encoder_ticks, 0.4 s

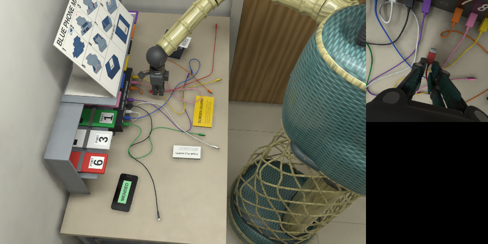R joints 86 11 69 88 -94 -68 50, 718 146 66, 2 1 -100, 48 -88 0, 15. Torso joints 823. Base. Camera 58 899 1396, 30 -43 -85, -82 -57 0
3030,2171,2836,3045,978,1280,2613,15,823,0,0,2048

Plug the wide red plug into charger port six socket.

3002,2106,2840,2912,996,1290,2533,8,820,0,0,2048
